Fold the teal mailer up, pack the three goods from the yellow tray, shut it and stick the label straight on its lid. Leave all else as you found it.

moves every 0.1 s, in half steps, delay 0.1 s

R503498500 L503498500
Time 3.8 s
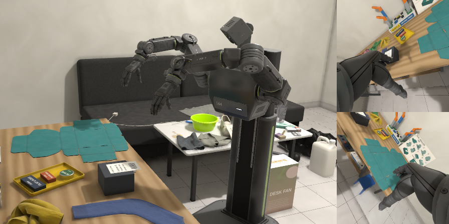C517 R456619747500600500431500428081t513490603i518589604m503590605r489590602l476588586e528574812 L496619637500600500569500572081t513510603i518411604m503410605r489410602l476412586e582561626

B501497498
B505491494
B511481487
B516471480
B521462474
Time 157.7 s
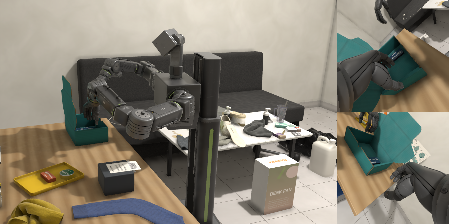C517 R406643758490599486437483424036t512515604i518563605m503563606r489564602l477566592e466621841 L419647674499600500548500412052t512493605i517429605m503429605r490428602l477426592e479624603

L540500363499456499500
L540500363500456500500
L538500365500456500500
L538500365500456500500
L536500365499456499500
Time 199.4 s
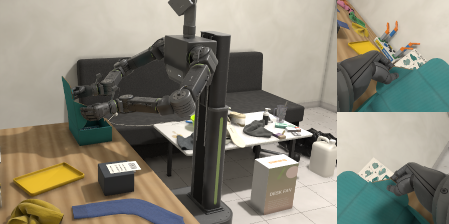C517 R380630725448512415415507553000t513532604i519542604m503542606r490544601l477548591e435617820 L408630665402512513513493599000t514467603i517457604m504456604r490456603l477452592e516615647

R535504459503522500500m501491495r500500501e522554431 L491504551499478499500e463560561
R537512474501516501500e533558452 L504512544499484499500i501510496m500503499r500503499e484558553
R543520488500508500500m501491495e537556477 L518522540e506556544
R545528501t501518493i498491496m501489495r500498499e542554498 L529530537t502483492i501510496l500501500e526554534
R546534506e546552509 L534536534e535554529
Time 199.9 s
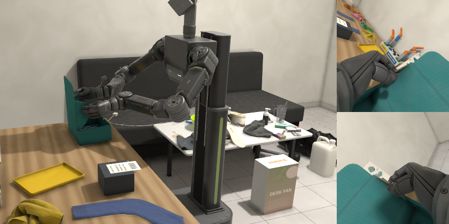C517 R386631721437512423423505564001t514532604i519544605m503546607r489544602l477548591e439624813 L409631671401512500499495600001t513468604i517455605m504453605r489455603l477452592e514623655

R541540508t502519492m501488495e550552513 L533540529e541552529
R539544508e552550514 L530544527e543550530
R536548508e555548514 L530548524e544548532
R533552508e555546514 L527552521e546546533
R529554510e555542514 L526554516e546544533
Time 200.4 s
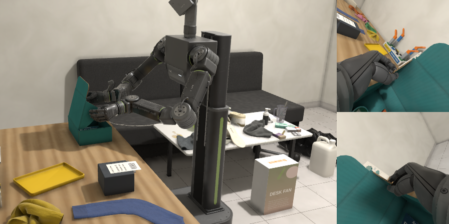C517 R395638725437512423423505564001t513533603i519546605m503548608r489545602l477548591e450636816 L418638676401512499499495600002t514467602i518453606m504452606r489454604l477453592e523635661

R523552510e553538513 L522554512e543540533
R516540506t502517493i498487495m501486493e540526509 L515542508e532528524
hold
hold
hold
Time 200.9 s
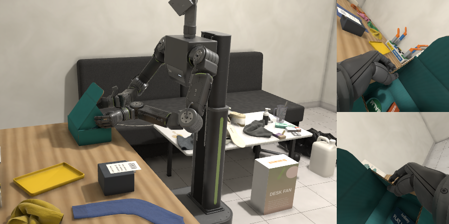C517 R398645727437512423423505564001t513533603i520545605m501547608r489545602l477548591e457641817 L421645677401512500499495600001t513467602i518454605m504452606r489454604l477453592e529640665

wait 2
Lt502488496i499509497m500506498r501505498
Lt501496499i500503499m500502499r500502499
Lt500501500i500499500m500499500r500499500l500499500
Lt500501500i500499500m500498500r500499500l500498500
L499502504t500502500i500499500m500498500r500498500l500497500
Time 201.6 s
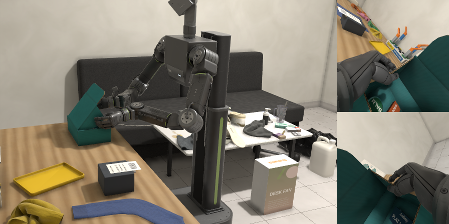C517 R398646727437512424423505564000t513533603i520544605m500547608r489545602l477548591e457641817 L421646677401512500499495600003t513468603i518452606m504451606r489453604l477453592e529640666

Lt500502500i500499500m500498500r500498500l500497500
Lt500506500i500494499m500493499r500493499l500493500
Rm504486493 Lt500513501i500487498m500488499r501485498l500490500
R503502497 Lt500518501i499481497m499484499r501482498l499485500
Lt500520501i499477498m499485500r501481498l499481500
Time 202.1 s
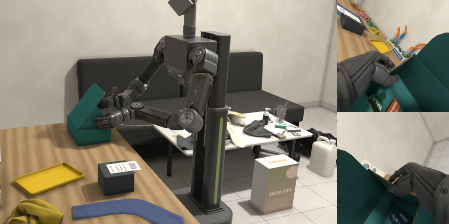C517 R398646727437512423423506564000t513532604i520544605m500547607r489545602l477548591e457641817 L421646678401512501500494600019t513475603i518444605m504443605r489444603l477445592e529640666

Lt500520501i500483500m499484500r500483499l499481498
Lt500519500i500489501m500484500r500486500l500484496
Lt500517499i500491502m500483500r500484500l500486494
Lm500488500r500489500
Li500494500
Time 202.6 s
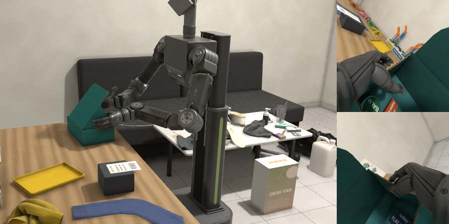C517 R398646726438512423423506563000t513532604i519543605m501545607r489545602l477548591e457641817 L421646678401512501501494600076t513506604i517417605m503417605r490416602l476417588e529640666

Ll500498499
hold
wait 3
L504498501
L516496506e515510508
L534492510e535518515
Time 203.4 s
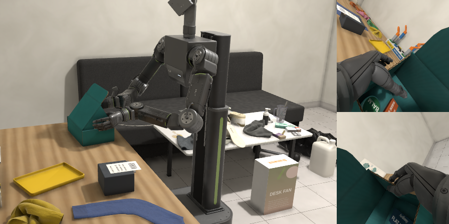C517 R398646726438512423423506563000t513532604i519543605m501545607r489545602l477548591e457641817 L421646678401512501501494600081t513510603i517413605m503411605r490410602l476412585e530640666

L556486513499502501500e562522518
L570482509494508503500e575514506
L567480504489518506500
L556480497483528509500
L545480495478538512500
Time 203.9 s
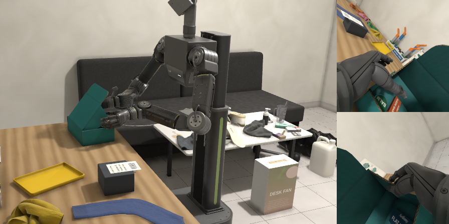C517 R398646726438512423423506563000t513532604i519543605m501545607r489545602l477548591e457641817 L432643680401511507506497600081t513510603i517413605m503410605r490410602l476412585e543642665

L536482492477542514500
L532480491474544514500
L529482491474546514500
L529482491474546514500
L528482493474546514500
